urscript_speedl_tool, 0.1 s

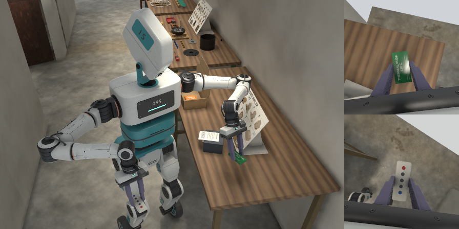R -158 1058 820, 9 99 -14, -84 0 -54, 39. L 312 1059 1086, 19 94 -29, -84 0 -54, 44. Base. Camera 2039, -1 60 80, 100 1 0

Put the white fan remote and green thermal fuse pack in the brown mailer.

speedl(in_tool([-0.004, 0.007, 0.000, 0.00, 0.00, 0.00]), a=5) # right
rq_move(189) # right
speedl(in_tool([0.001, 0.005, -0.003, 0.00, 0.00, 0.00]), a=5) # left
rq_move(175) # left
set_base([-0.262, 0.006, -0.49])
